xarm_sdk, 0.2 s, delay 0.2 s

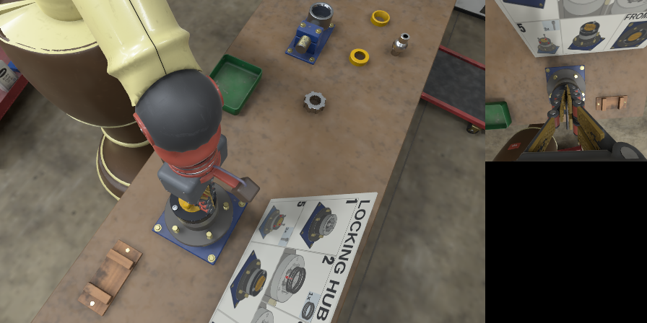R 513 -349 182, 0 -1 -100, -16 -99 2, 4. Camera 629 -487 726, -13 38 -91, 94 35 1
arm.set_servo_cartesian([513.5, -349.3, 182.2, 179.1, 0.1, -9.4])
arm.set_gripper_position(26)

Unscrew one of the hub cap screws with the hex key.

arm.set_servo_cartesian([513.9, -351.4, 181.4, 179.2, 0.3, 8.9])
arm.set_gripper_position(0)
